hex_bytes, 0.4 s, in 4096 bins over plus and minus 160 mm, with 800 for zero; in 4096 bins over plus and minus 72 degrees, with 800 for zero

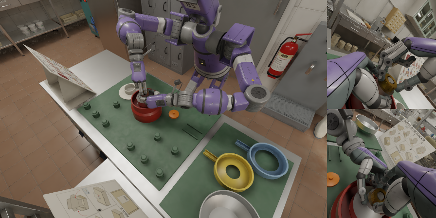R -118 540 583, 0 100 0, 7 0 -100, 29, tips 15 25 124, 24 69 125, 6 69 125, -10 41 58. L -116 567 578, -57 29 77, 80 0 59, 26, tips 15 -19 124, 15 -74 125, 6 -45 64, -10 -43 57. Base. Camera 1585, -3 77 64, 100 4 0

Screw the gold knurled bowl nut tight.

7FB8087FF7FD7F6CF9D9C80A7E780180B81C8018038107FA800800800800800800800800800E4180979B7F48148567E88008007F4800800800800800800
